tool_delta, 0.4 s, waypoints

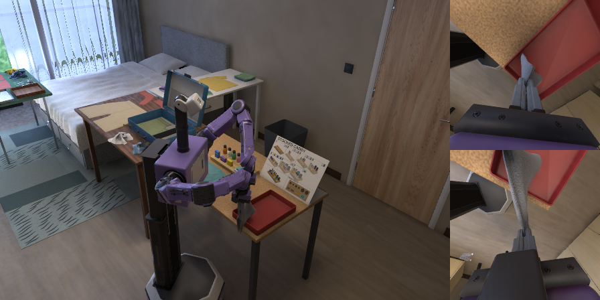R 91 1208 1416, 0 100 -1, 97 0 -23, 4. L 129 1208 1570, 0 100 0, 97 0 -23, 6. Base. Camera 2207, 0 51 86, 100 -1 0

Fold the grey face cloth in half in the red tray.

R569496498500500527496 L565531499499501526501 B500500500
